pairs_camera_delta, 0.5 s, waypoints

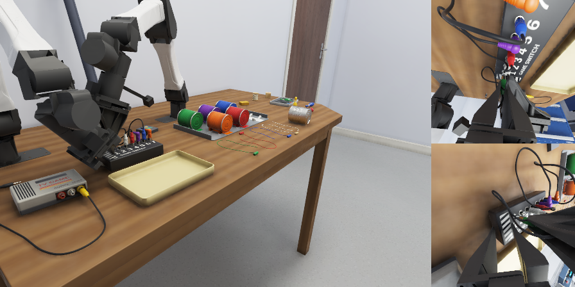R -271 33 674, 39 58 71, 53 -78 34, 34. L -260 -19 692, -30 95 4, 74 26 -62, 10. Camera 314, 3 -93 -36

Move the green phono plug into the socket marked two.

R: position x=+0 y=+0 z=+0 grip=-3 | L: position x=+8 y=-13 z=+11 rotation rx=-0.9 ry=+0.1 rz=+1.0 grip=-10
